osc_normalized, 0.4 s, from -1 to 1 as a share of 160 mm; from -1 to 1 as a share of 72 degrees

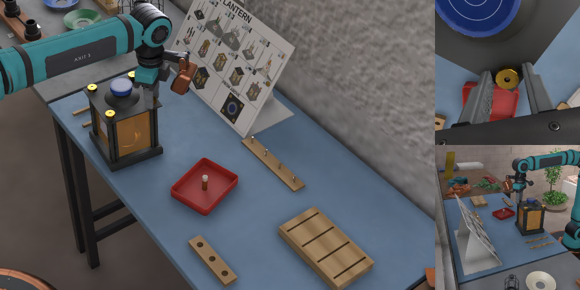R 603 -213 1017, 0 0 -100, 97 26 0, 34. Base. Camera -427 -956 2105, 63 33 -70, 50 -86 4

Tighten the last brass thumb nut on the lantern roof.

[-0.001, 0.000, -0.003, 0.002, 0.000, 0.646, 0.38, 0.000, 0.000, 0.000]
